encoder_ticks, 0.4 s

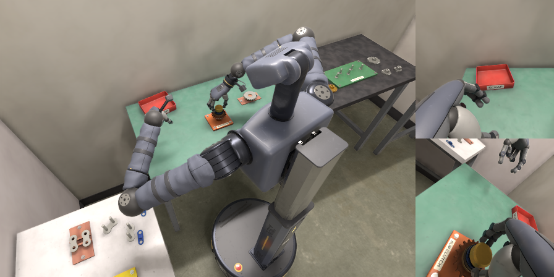R joints 107 40 -126 109 109 -27 -20, 480 -85 100, 0 -1 -100, 28 96 -1, 44, tips 15 17 124, 24 76 125, 6 76 126, -10 41 65, -22 40 57. L joints 34 61 -31 126 55 -65 71, 510 203 177, 9 -52 -85, -98 -18 0, 50, tips 15 -15 124, 24 -79 126, 7 -80 125, -10 -40 66, -21 -39 60. Torso joints 730. Base. Camera -281 502 1031, 52 -35 -78, -58 -81 -3
3267,2508,615,3290,3283,1738,1818,44,15,17,124,24,76,125,6,76,126,-10,41,65,-22,40,57,2440,2746,1690,3480,2670,1308,2861,50,15,-15,124,24,-79,126,7,-80,125,-10,-40,66,-21,-39,60,730,0,0,2048

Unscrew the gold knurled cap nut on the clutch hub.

3346,2476,518,3370,2882,1803,2415,44,15,17,124,23,76,125,6,76,126,-10,40,66,-22,39,59,2443,2744,1689,3481,2670,1304,2862,50,15,-14,124,24,-79,126,7,-79,125,-10,-40,66,-21,-39,60,729,0,0,2048
